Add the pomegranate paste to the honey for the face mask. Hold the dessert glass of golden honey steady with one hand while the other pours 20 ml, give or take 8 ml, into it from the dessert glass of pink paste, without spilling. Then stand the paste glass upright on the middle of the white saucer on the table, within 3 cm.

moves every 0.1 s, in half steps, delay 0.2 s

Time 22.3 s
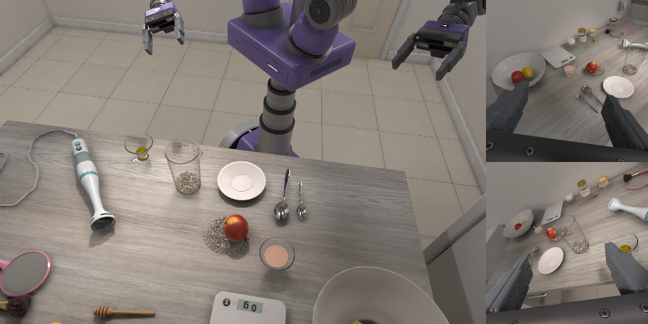C550 R448625466513536408406534499094e464538547 L605603408436541435439524576094e593525456

hold
R497504497 L496504495
R495512491500498503500 L489510491502498499500
R488526481502496506500 L477520477506496498500
R481540469502494509500 L464532465509494498500
R473554457502492511500 L452542452511492498500
R468566448505490514500 L443552444514490495500
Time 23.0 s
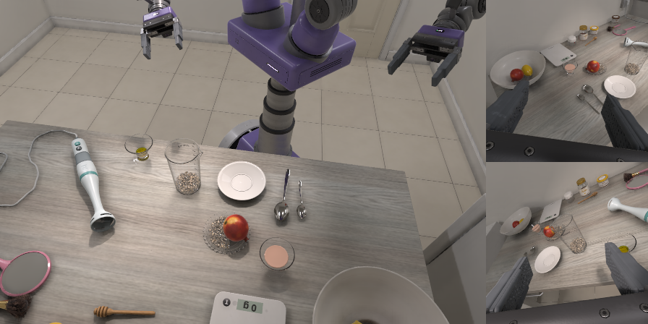C550 R446630462515537408405530497094e460542542 L600607404438543435437522575094e591524456

R464572444505488517500 L439556439516490494500
R463574442505488517500 L437556441515490492500
R463576442503488516500 L437558438513488494500
R463576442503488516500 L437558438514488495500
R464574444505490517500 L437558438516490494500
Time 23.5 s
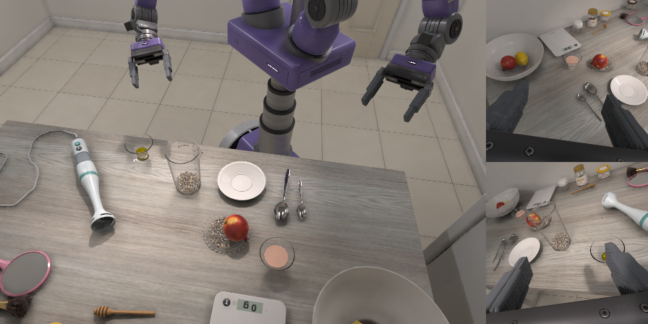C550 R436649447519543412402517487094e451559527 L584622388446555436432516571094e590525453

R464574444505490517500 L439556439516490494500
R465568448503490516500 L439556439514488495500
R469558456502492514500 L436558439514488495500
R477542467502494511500 L437558438513488494500
R486528481 L437556438513490494500
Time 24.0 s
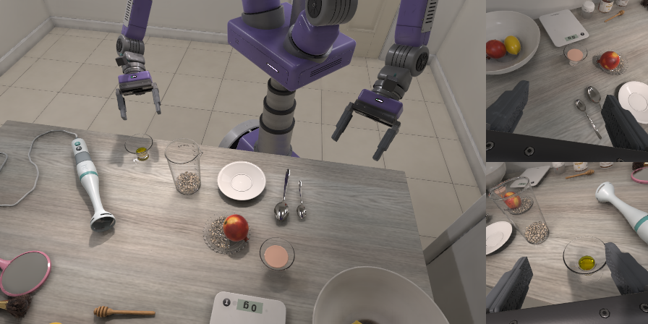C550 R427667433521548415403503477094e448580514 L567638371454566440425509566094e590532440

R492514491501500504500 L437556438514490495500
R496506495 L437556438516488494500
R499500498500500500500 L437556438516488494500
R500500500 L437556438513490494500
L437556438513490494500
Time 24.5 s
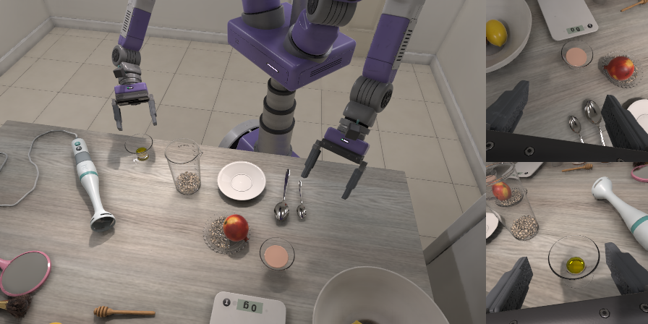C550 R425671430521550416403500476094e449585512 L550653355464576446420503559094e583544423

L437556438513490494500
L444552443512490495500
L451546450510490496500
L463534461509492498500
L478522474506496498500
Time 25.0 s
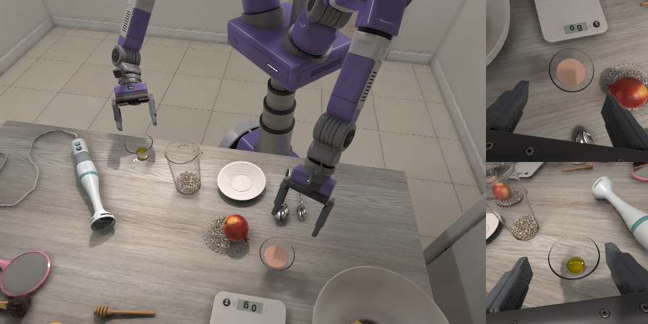C550 R425671430521550416403500476094e449585512 L534667340472584453415500552094e571560410

L490510485
hold
hold
hold
R499508496 L499506498
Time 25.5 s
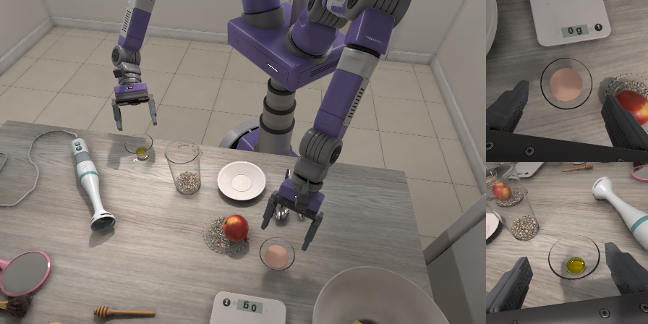C550 R425671430521550416403500476094e449585512 L530670336473585455414500551094e569565407

R498516491497500500500 L498514494
R498532483496500498500 L494526490
R499542474494500500500 L491534487
R502546466494500500500 L490540482
R505540463496500498500 L488540481
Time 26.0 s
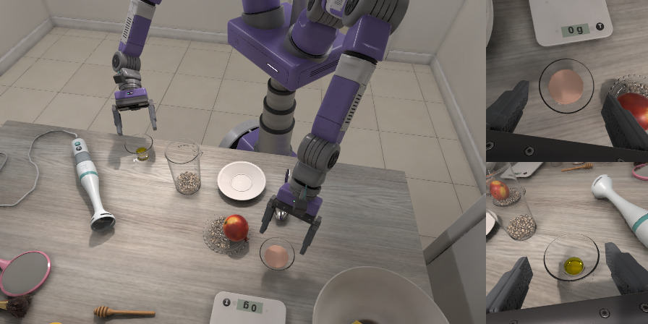C550 R425678426522547415403500475094e448593510 L529675335473585455414500551094e568569405

R506528471 L488538481
R504514480498500501487 L488532481
R502506490 L492522485
L496514490
L499508496
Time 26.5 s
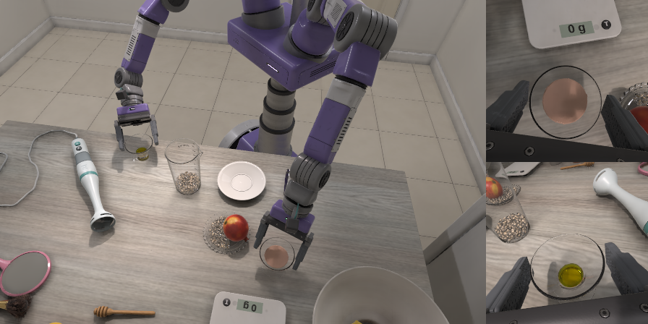C550 R426684420522545414403500475094e451604507 L526684330473585455414500551094e566580402

hold
hold
L500500500500498500460
L500498500500498500460
L500498500500500500460
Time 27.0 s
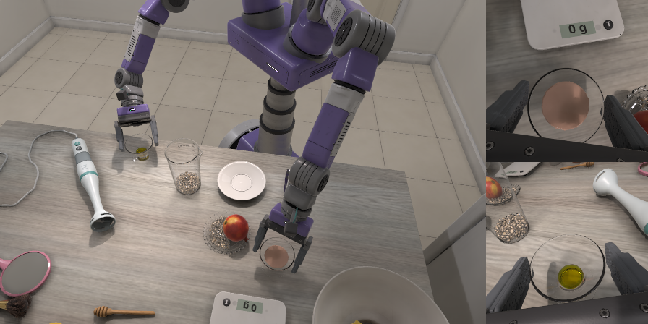C550 R426684420522545414403500475086e451604507 L526686329474585455414500550094e566582402

L500500500
R500500500502500499492 L500500500500500500490
L500500500500500500490
L500500500500500500490
hold
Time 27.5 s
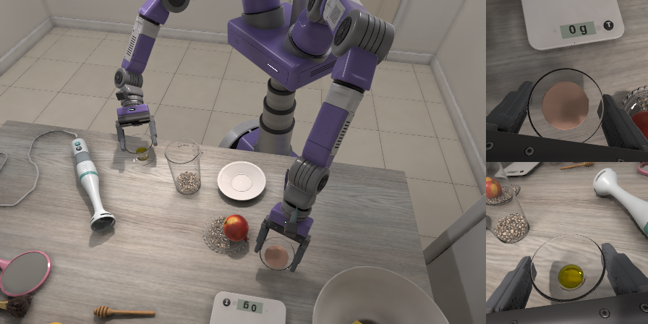C550 R426684420522546414403500475086e451604507 L526685329474585455414500550085e565581402

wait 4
L500490500
L499474498
L493448495
L488428492500502500500
L469418482500506500500
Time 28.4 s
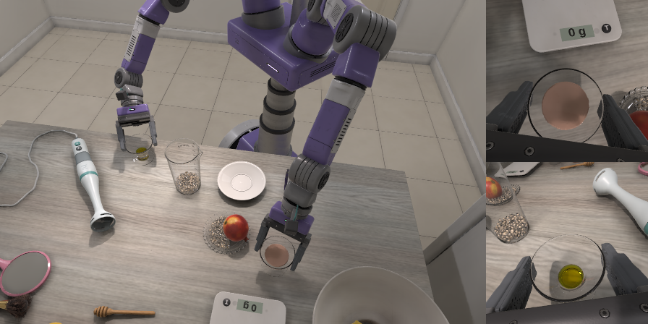C550 R426684420522546414403500475086e451604507 L525678329474585455414500550085e566578403

L451418471500508500500
L431422476500512500500
L420426488500518500500e474496501
L410436507500526500500e471494504
L408444525500530500500
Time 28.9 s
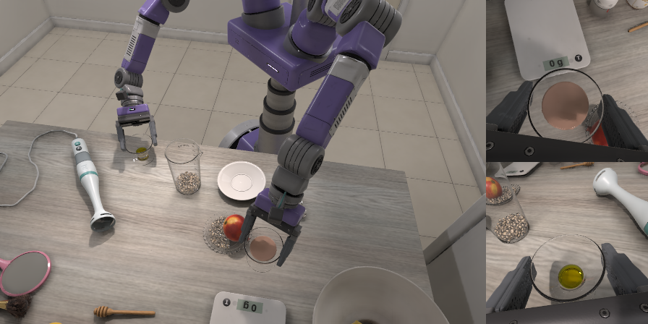C550 R426684420522546414403500475086e451604507 L511659324470585458419500558085e565573404

L407456542498534501500
L412464554498536501500
L415472564500538500500
L416474568500538500500
L418478570501538502500
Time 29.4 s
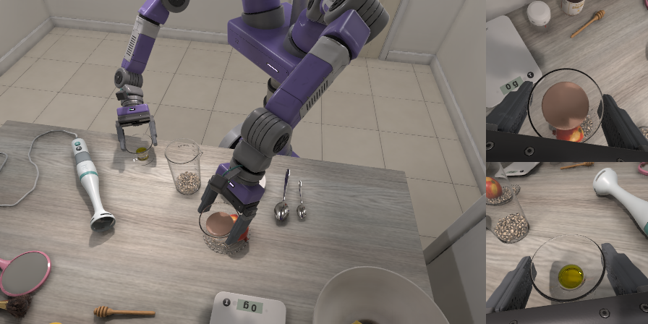C550 R426684420522546414403500475086e451604507 L487648336458585469441500581085e559571405

L418480570501538502500
L420480570500538500500
L419476571500538500500
L420478570500538500500
L420478570500536500500e451510508
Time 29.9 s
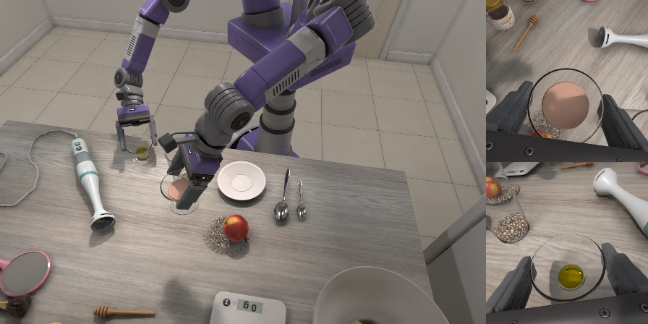C550 R426684420522546414403500475086e451604507 L465642355450585486473500596085e553572406

Re503498495 L420480570500536500500e445512511
L420480573501538502500e442516513
L426486576501538502500e445520514
L434494582500536500500
L446510590498534501500
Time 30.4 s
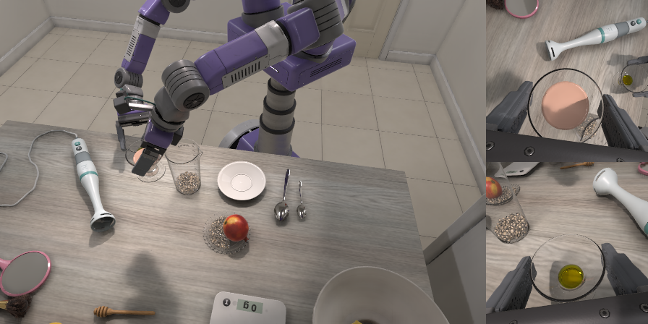C550 R426684420522546414403500475086e451603506 L444637375448585505508500600085e538576409

L461526595500532500500
L487546591500526500500
L507560584499518498500
L517574570496510493500
L512580559490506485500
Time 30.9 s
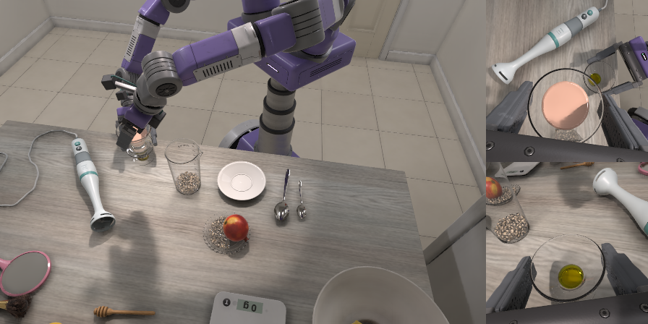C550 R426684420522546414403500475086e451603506 L436646399451586517534501594085e535578410

L501580544483502478500
L494572532479500473500
L491562524480500475500
L492554518483500478500
L495538510487500485500e453512531
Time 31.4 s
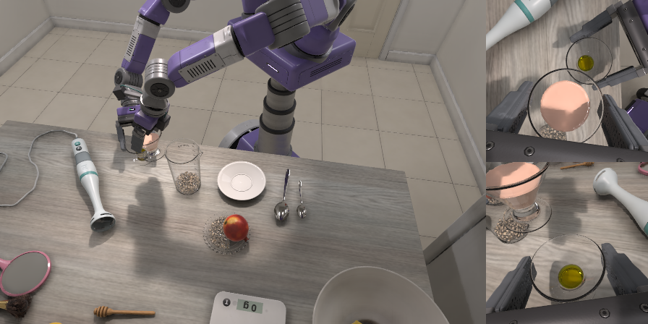C550 R426684420522546414403500475086e451603506 L437667410469595505537507593085e522580417

L497522508492500491500e472504522
L498508504496500495500
hold
hold
hold
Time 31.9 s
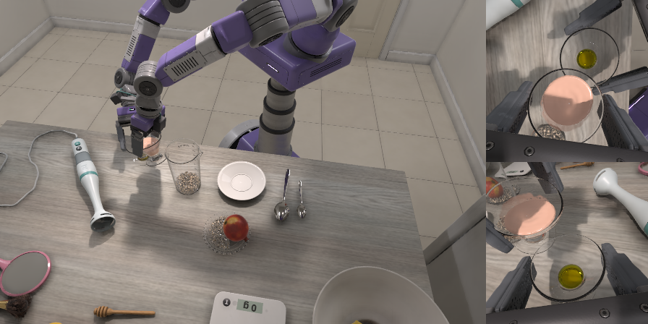C550 R426684420522546414403500475086e451603506 L436673412477597498538510592085e515582422

hold
hold
hold
hold
hold
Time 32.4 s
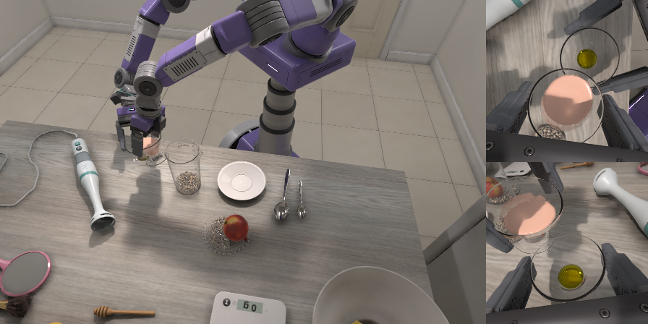C550 R426684420522546414403500475086e451603506 L436673412477597499538510592085e515582422

hold
L500498500497500497500
L498498501493500492500
L495498504491500487500
L492496507487500482500
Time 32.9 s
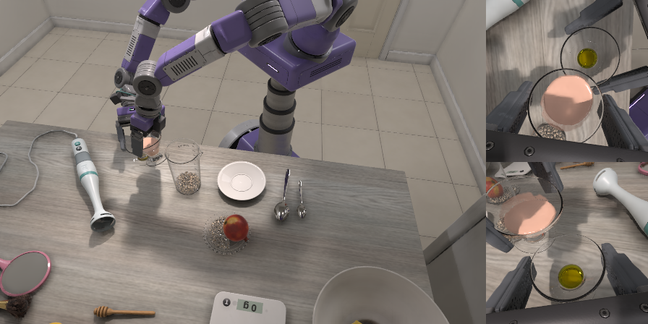C550 R426684420522546414403500475086e451603506 L436672412480598496538511592085e514582424

L492496507484500479500
L494496505483500480500
L494494502484500482500
L494494502485500483500
L495496504488500484500
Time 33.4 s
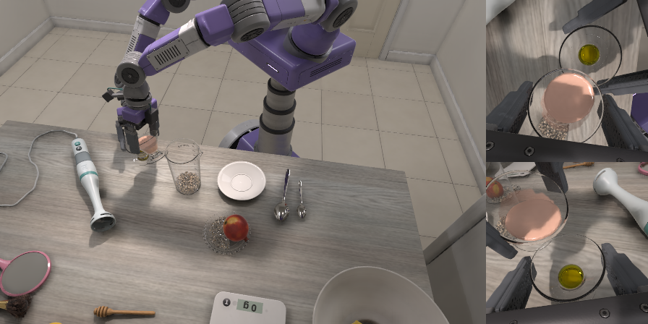C550 R426684420522546414403500475086e451603506 L434672413497599483541517590085e504585434

L497496503490500485500
L498496501489500488500
L498496501492500491500
L497496503493500492500
L498496501495500494500
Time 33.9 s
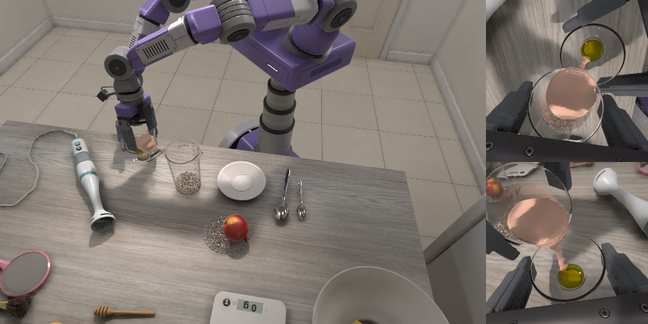C550 R426684420522546414403500475086e451603506 L433671414509596474543520588085e498591442

L498498501496500495500
L500496500496500495500
L498498501496500495500
L498498501496500495500
hold
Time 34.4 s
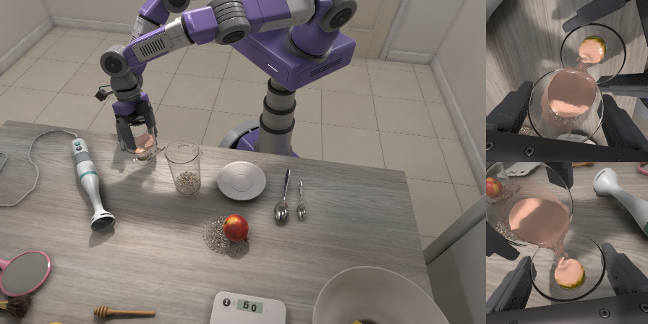C550 R426684420522546414403500475086e451603506 L433670414513595470544521587085e496594446

hold
hold
hold
hold
hold
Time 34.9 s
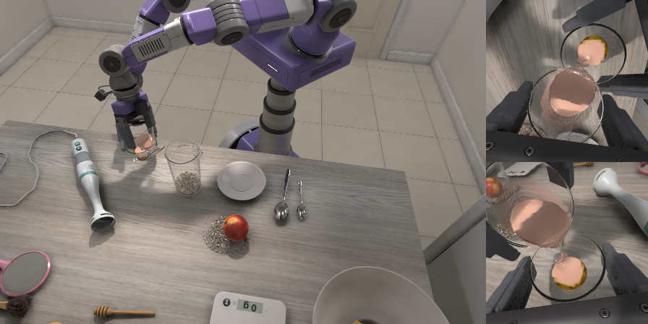C550 R426684420522546414403500475086e451603506 L433670414514594469544522587085e495595447

hold
hold
hold
hold
hold
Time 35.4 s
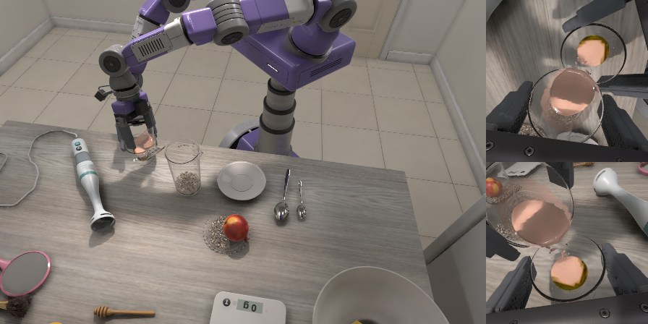C550 R426684420522546414403500475086e451603506 L433670414514594470544522587085e495595447

hold
hold
hold
L500500500503500503500
L502502499505500506500
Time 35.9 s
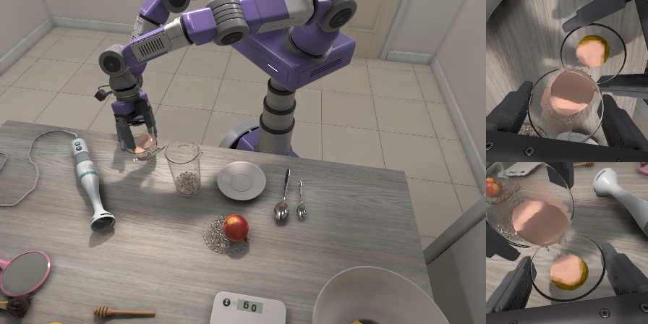C550 R426684420522546414403500475086e451603506 L433670414514594470544522587085e495595447

L505504496511500512500
L505504496516500518500
L506504495517500522500
L507504496518500524500
L507504496517500522500
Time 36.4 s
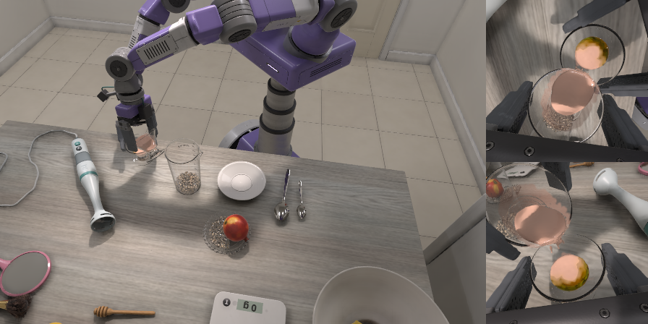C550 R426684420522546414403500475086e451603506 L434671413502598480541518589085e502587437

L505502496516500518500
L505502496512500514500
L503500497511500512500
L505498496509500513500
L506494495510500515500
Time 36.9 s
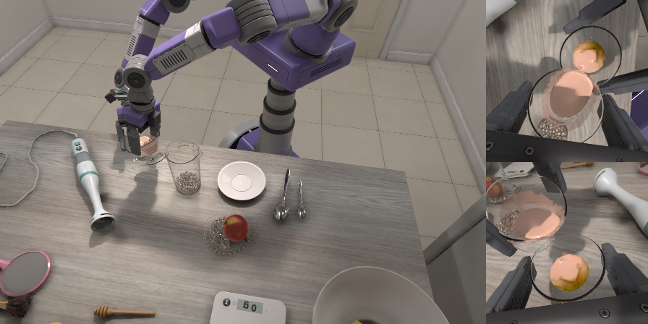C550 R426684420522546414403500475086e451603506 L435672413486599493539512591085e511583426

L506484492512500516500
L506470489516500518500
L508458485517500520500
R500500500500500500510 L510450484516500521500
L510444484516500521500
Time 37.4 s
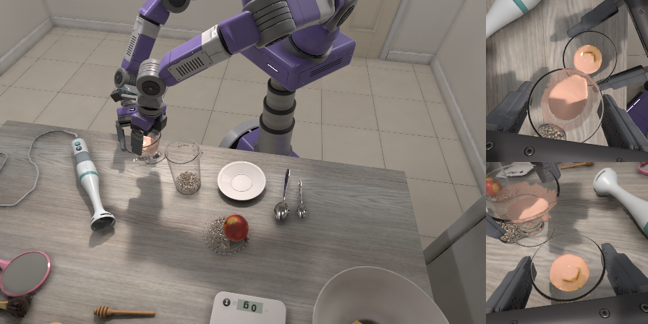C550 R426684420522546414403500475086e451603506 L437667410470595505537507593085e522580418

L512444489517500522500e557482471
L518450514516498521500
L527460546513494518500
L536480575508490509500
R500498503 L545500588503486503500
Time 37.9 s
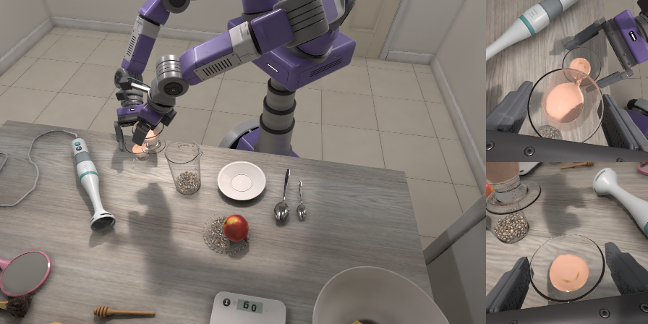C550 R426684420522546414403500475094e451604506 L441653412452586516534501594085e537572411

R498494510 L558514584502482499500
R495488518 L574520568502476499500
R493476522 L575520540502474499500
R494466527 L568516517502474499500
R493460528 L564516503502476499500
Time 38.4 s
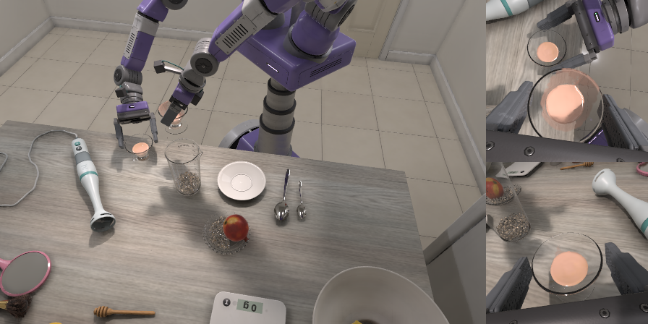C550 R425681423522546414403500475094e450600508 L458656431448585508516500599085e537550424

R492442531 L573520486500472500500
R491420535500500500500 L587524466499464498500
R491412532 L593524448499462498500
R493422528e507428517 L589526435499464498500
R496446520 L583526424499466498500
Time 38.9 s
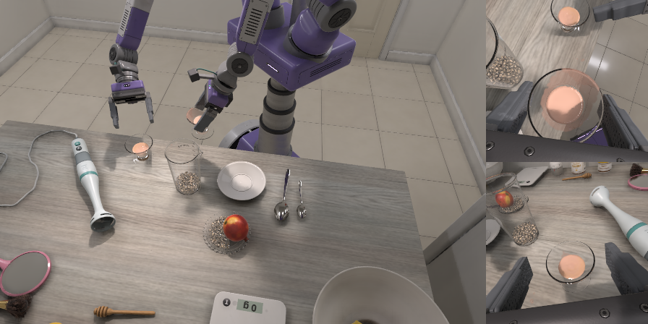C550 R423664432521545414403500476094e448581515 L478662425448585494487500599085e530541439

R498466513 L577524418499468498500
R498484507 L571522414500470500500
L564522412500472500500
L554534423500476500500
L540546443500482500500
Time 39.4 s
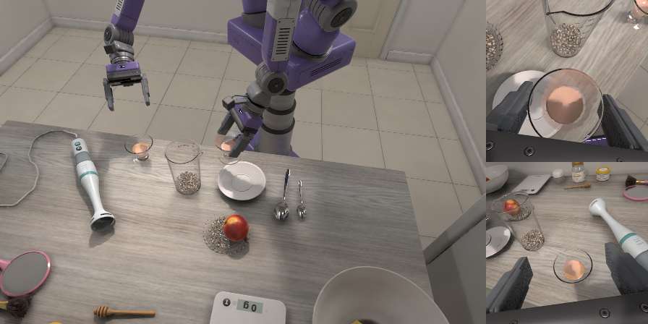C550 R422655435522546414403500476094e449573517 L498669403452585479459500591085e535545430

L523546469500490500500
L509534489
L503518497
hold
hold
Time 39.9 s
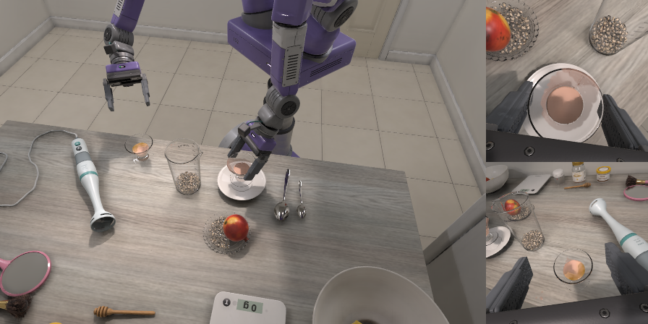C550 R422655435522546414403500475094e449573517 L504678395454585475451500587085e532555423

hold
hold
hold
hold
hold
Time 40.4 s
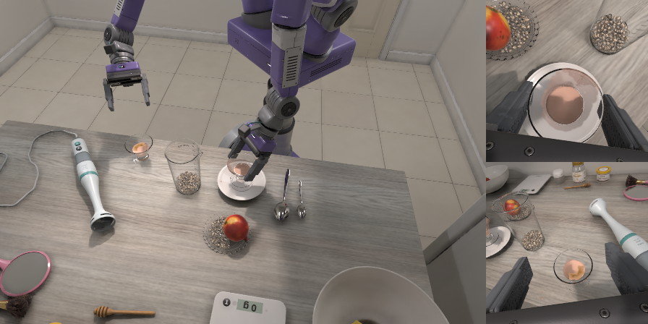C550 R422655435522546414403500475094e449573517 L504678395454585475452500587085e532555423

hold
L500502500
L500504500
L500510500
L500516500
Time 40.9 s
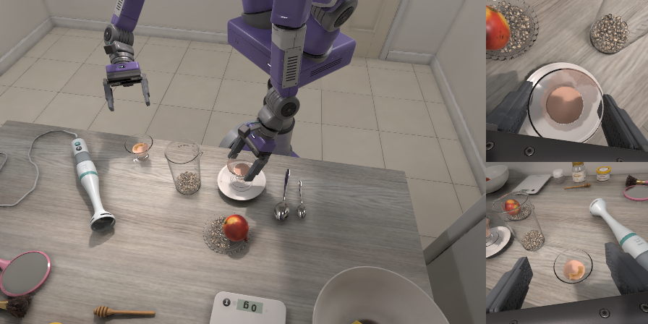C550 R422655435522546414403500475094e449573517 L504679395454585475452500588085e532555423

L500520500
L501518502
L501514502
L500508500
hold
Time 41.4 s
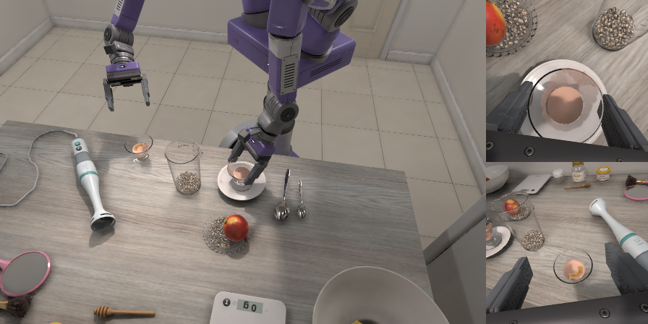C550 R422655435522546414403500475094e449573517 L504684395454585475452500587085e530559421

hold
hold
hold
L500502500500498500510
hold
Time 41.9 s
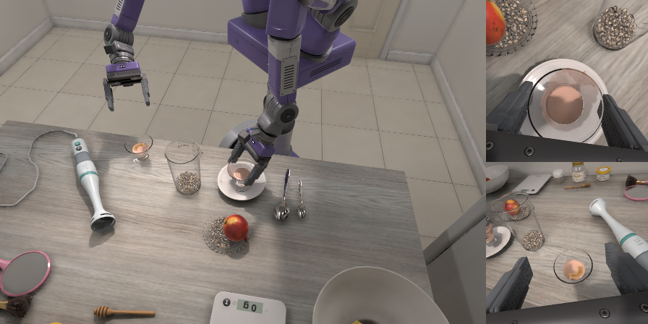C550 R422655435522546414403500475094e449573517 L504684395454585475452500587085e529560421

hold
hold
hold
hold
hold
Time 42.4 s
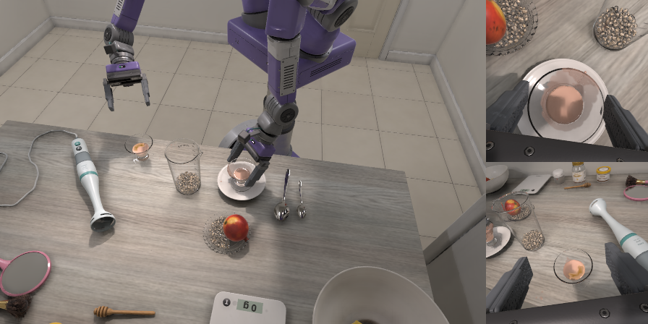C550 R422655435522546414403500475094e449573517 L504684395454585474451500587094e529560422

hold
L500496500
L501486502
L504470502
L505448503
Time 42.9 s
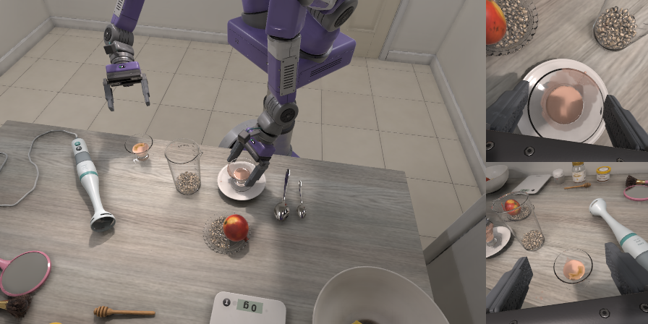C550 R422655435522546414403500475094e449573517 L504683395454585474451500587094e530559422

L507428505
L508412506e569420533
L511408506
L510416505
L505436503
